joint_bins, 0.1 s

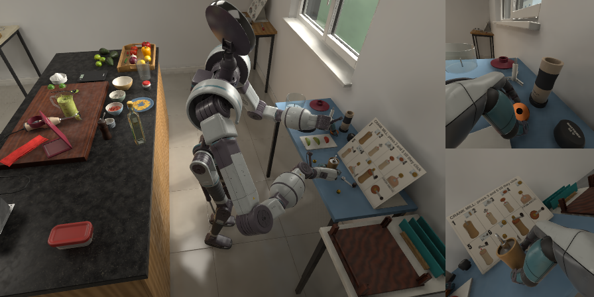R joints 48 46 -74 112 -16 -41 148, 646 -15 911, 37 80 -48, 91 -42 -1, 28, tips 21 24 153, 22 89 155, 9 54 87. L joints 29 26 -23 97 -20 -95 129, 722 382 873, 60 11 -79, 18 -98 0, 30, tips 21 -23 153, 22 -92 154, 9 -54 84. Torso joints 553. Base. Camera 217 -1126 2036, -12 71 -69, 99 17 0

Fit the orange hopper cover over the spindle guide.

128 128 128 128 128 128 128 28 128 128 128 128 128 128 128 128 126 129 128 129 129 128 126 126 32 128 128 128 128 128 128 128 128 126 128 128 128 128
